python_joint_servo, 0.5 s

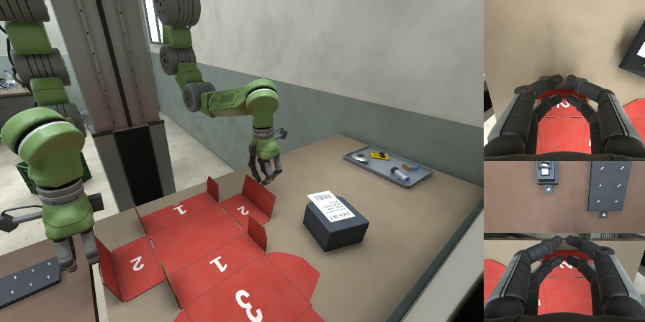R joints 2 -13 46 76 120 139 -56, 465 -236 95, 1 -11 -99, -100 2 -2, 5, tips 18 -10 147, 18 11 147, -18 11 146, -18 -10 146. L joints 4 -15 53 68 124 133 -56, 473 252 96, 2 12 -99, 100 -2 2, 5, tips 18 10 147, 18 -10 147, -18 -11 146, -18 11 146. Torso joints 827. Base. Camera 887 -161 488, -69 53 -50, 61 80 1
right.servo_j([0.028, -0.223, 0.797, 1.331, 2.102, 2.418, -0.970])
right.gripper.move(0.005)
right.move_thumb(0.018, -0.010, 0.147)
right.move_index(0.018, 0.011, 0.147)
right.move_middle(-0.018, 0.011, 0.146)
right.move_ring(-0.018, -0.010, 0.146)
left.servo_j([0.063, -0.263, 0.932, 1.191, 2.164, 2.321, -0.971])
left.gripper.move(0.005)
left.move_thumb(0.018, 0.010, 0.147)
left.move_index(0.018, -0.010, 0.147)
left.move_middle(-0.018, -0.011, 0.146)
left.move_ring(-0.018, 0.011, 0.146)
torso.move(0.827)
base.move(0.000, 0.000, 0.000)

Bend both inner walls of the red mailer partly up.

right.servo_j([-0.007, -0.251, 0.870, 1.318, 2.040, 2.510, -1.007])
right.move_thumb(0.018, -0.011, 0.147)
right.move_index(0.018, 0.011, 0.146)
right.move_middle(-0.018, 0.011, 0.147)
right.move_ring(-0.018, -0.011, 0.147)
left.servo_j([0.032, -0.287, 0.996, 1.184, 2.113, 2.410, -0.995])
left.move_thumb(0.018, 0.011, 0.146)
left.move_middle(-0.018, -0.011, 0.147)
left.move_ring(-0.018, 0.010, 0.147)
torso.move(0.826)
